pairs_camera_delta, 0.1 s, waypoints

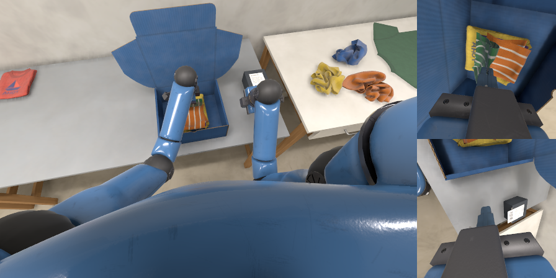R 159 -148 728, -9 -3 100, -18 -98 -5, 0. L -89 -179 789, -6 12 99, 19 98 -11, 3. Base. Camera 1594, 0 -40 -92

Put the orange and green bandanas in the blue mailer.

R: position x=+0 y=+0 z=+0 rotation rx=-0.8 ry=+0.3 rz=+0.0 grip=+1 | L: position x=+8 y=+31 z=+13 rotation rx=+0.9 ry=-0.1 rz=+0.1 grip=+1 | base forward=+0 left=+0 turn_left=+0.0
